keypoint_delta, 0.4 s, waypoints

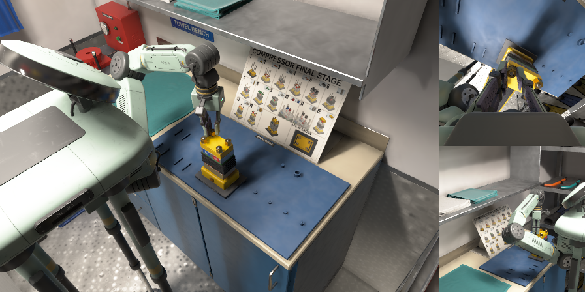R -81 700 790, 0 100 0, 96 -1 -27, 17. Base. Camera 912, -6 70 71, 100 9 0

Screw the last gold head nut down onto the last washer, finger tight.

R501500499522500517476500486 B500500500
